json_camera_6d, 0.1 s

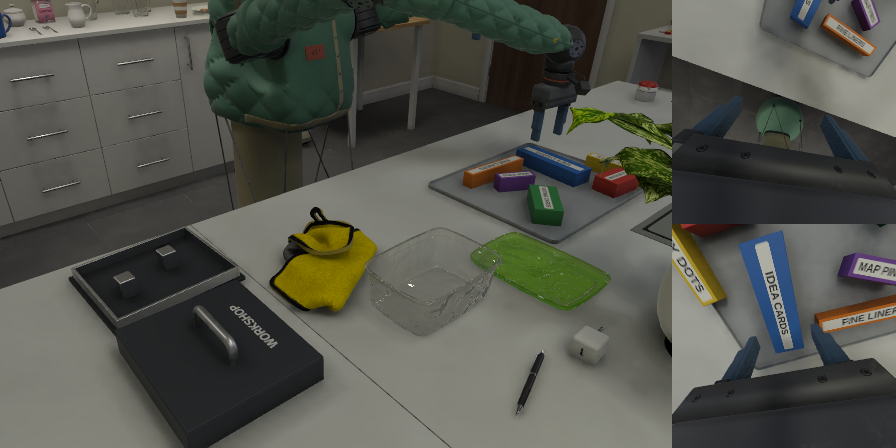R 516 -224 1354, 0 87 49, -84 27 -47, 72. L 384 -483 1388, -1 87 50, -68 36 -64, 110. Base. Camera 573, 0 -87 -50
{"right": {"position": [0.516, -0.224, 1.354], "rotation": [0.540, 0.416, -0.731, -0.842, 0.265, -0.470], "gripper": 0.072}, "left": {"position": [0.384, -0.483, 1.388], "rotation": [0.733, 0.342, -0.588, -0.680, 0.362, -0.638], "gripper": 0.110}, "base": [0.000, 0.000, 0.000]}

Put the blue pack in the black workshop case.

{"right": {"position": [0.518, -0.220, 1.354], "rotation": [0.540, 0.417, -0.731, -0.842, 0.265, -0.471], "gripper": 0.072}, "left": {"position": [0.384, -0.483, 1.388], "rotation": [0.733, 0.342, -0.588, -0.680, 0.362, -0.638], "gripper": 0.110}, "base": [0.000, 0.000, 0.000]}
